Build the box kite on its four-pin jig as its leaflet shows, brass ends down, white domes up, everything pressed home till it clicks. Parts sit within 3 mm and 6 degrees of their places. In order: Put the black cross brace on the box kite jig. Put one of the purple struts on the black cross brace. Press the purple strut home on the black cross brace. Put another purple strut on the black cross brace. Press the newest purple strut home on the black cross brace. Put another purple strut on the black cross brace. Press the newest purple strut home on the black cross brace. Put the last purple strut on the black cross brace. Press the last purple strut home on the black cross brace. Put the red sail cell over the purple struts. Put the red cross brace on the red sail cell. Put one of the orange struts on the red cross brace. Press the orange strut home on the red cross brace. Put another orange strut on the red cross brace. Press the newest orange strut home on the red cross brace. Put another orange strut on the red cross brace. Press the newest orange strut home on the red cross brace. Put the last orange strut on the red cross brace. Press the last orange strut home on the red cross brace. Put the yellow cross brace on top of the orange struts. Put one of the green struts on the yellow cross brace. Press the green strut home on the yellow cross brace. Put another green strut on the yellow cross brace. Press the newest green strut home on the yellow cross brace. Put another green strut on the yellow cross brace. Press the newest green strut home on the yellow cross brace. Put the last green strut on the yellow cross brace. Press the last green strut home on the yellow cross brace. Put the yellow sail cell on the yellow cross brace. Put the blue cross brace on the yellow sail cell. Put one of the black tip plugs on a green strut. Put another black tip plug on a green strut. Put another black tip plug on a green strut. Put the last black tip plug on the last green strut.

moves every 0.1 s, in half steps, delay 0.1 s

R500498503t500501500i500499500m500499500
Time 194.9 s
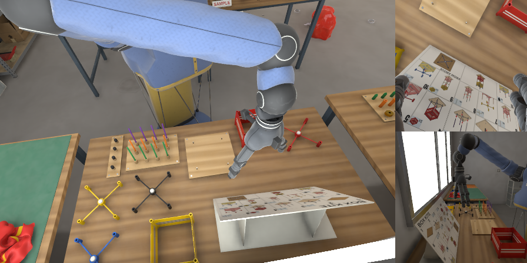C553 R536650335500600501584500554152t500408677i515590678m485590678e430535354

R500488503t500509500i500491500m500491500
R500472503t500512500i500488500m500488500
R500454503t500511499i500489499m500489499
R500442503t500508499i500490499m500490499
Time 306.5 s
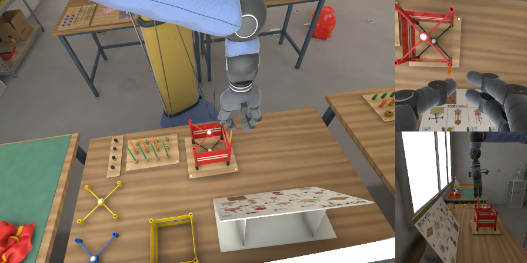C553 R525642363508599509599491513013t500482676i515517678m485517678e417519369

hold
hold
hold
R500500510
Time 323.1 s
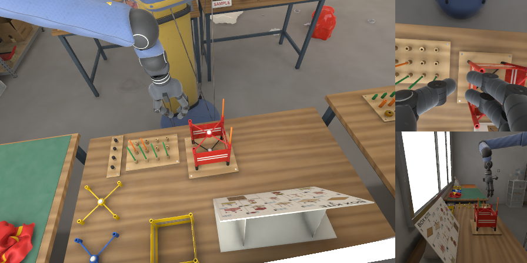C553 R462658390508599509599491513014t500481676i515517678m485517678e355530384

R404540485e417516546
R404540485497500500500e420512549
R404540485
R407542485
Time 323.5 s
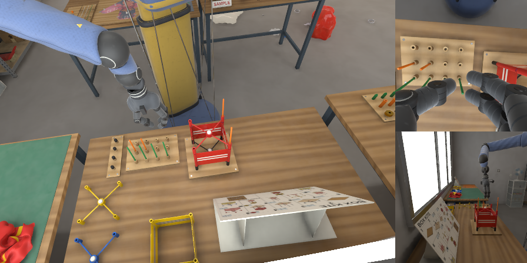C553 R441668386507599508599492513014t500481676i515517678m485517678e338533394

R416542487
R442540492
R470538496497500500500
R492524501
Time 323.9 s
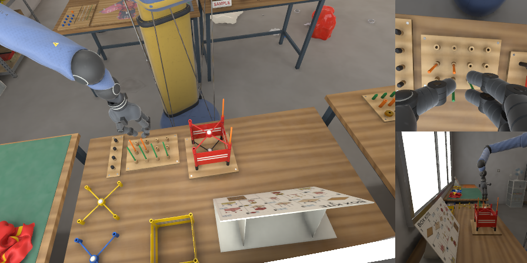C553 R426677383508599508599491513014t500481676i515517678m485517678e330535400

hold
R500496503499500502500
hold
hold
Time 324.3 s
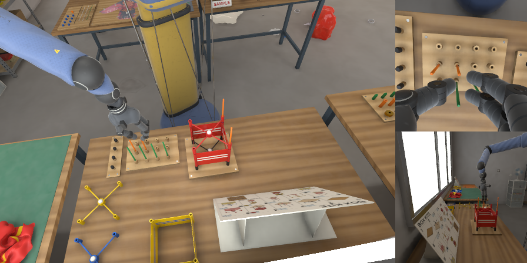C553 R425679383507600507599492513014t500481676i515517678m485517678e330536400

R500514503
R499530502e512508492
R499536502e513508490
R500532503
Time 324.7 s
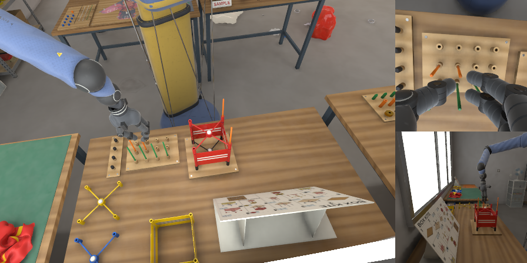C553 R424684383507600507599492513014t500481676i515517678m485517678e332537398

R499528504
R500522503
R500512503
hold
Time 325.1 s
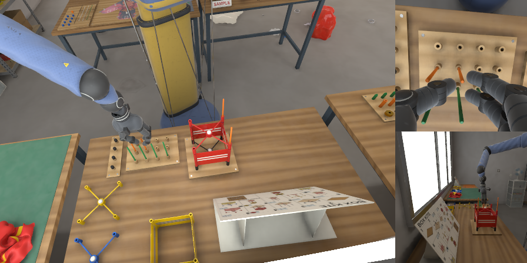C553 R424690383507600508599493513014t500481676i515517678m485517678e334539397

R500498503
hold
Rt500503500i500495499m500496500
R503496502t500504500i500494499m500495500
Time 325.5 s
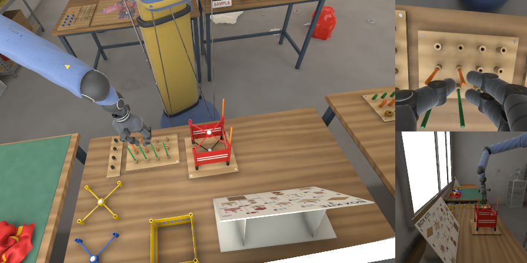C553 R424691383507600507599492513014t500481676i515517678m485517678e334539397

R505496504t500504500i500494500m500495500
Rt500504500i500496500m500495500
Rt500504500i500496500m500495500
Rt500504500i500495500m500495500
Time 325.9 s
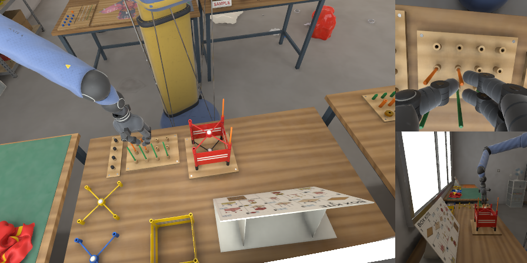C553 R425691384507600507599492513002t500486676i515511678m485511678e334539397

Rt500504500
Rt500501500i500499500m500499500
Rt500503498i500497498m500498499
Rt500504497i500496497m500497498
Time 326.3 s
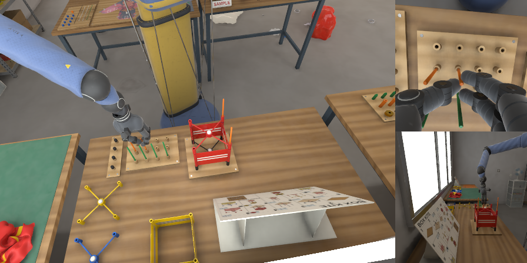C553 R425690384507600507599492513000t500488677i515509679m485507678e334539397

R500494503
R500478503t500505499i500495498m500497499
R500460503
R499444504t500504499
